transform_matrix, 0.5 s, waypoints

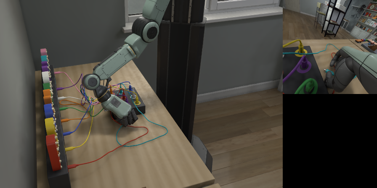R 427 -164 14, -23 7 -97, 28 96 1, 10, tips 23 36 129, 23 78 131, 8 52 90, -14 49 80. Base. Camera 1432 187 840, -82 -22 -53, -26 97 -1
matrix: -0.931 0.283 -0.231 0.427 0.273 0.959 0.074 -0.164 0.243 0.006 -0.970 0.014; gripper: 0.010; thumb: 0.023 0.036 0.129; index: 0.023 0.078 0.131; middle: 0.008 0.052 0.090; ring: -0.014 0.049 0.080
base: 0.000 0.000 0.000

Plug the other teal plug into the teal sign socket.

matrix: -0.931 0.283 -0.230 0.431 0.273 0.959 0.073 -0.165 0.242 0.005 -0.970 -0.001; index: 0.023 0.077 0.131; ring: -0.014 0.049 0.081
